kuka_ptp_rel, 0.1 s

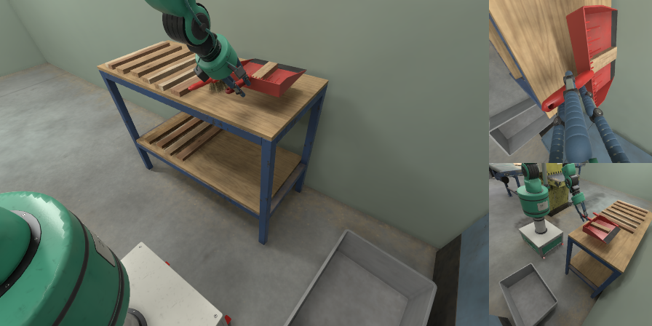R joints -1 5 36 109 3 -9 -123, 752 7 913, 63 0 -77, 67 50 55, 32. Torso joints 58. Camera 178 -434 1274, 56 43 -71, 59 -81 -3

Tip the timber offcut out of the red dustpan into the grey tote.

PTP_REL {A1 -0.01, A2 -0.46, A3 0.12, A4 0.38, A5 -0.36, A6 -0.50, A7 0.40}
GRIP(0.0)
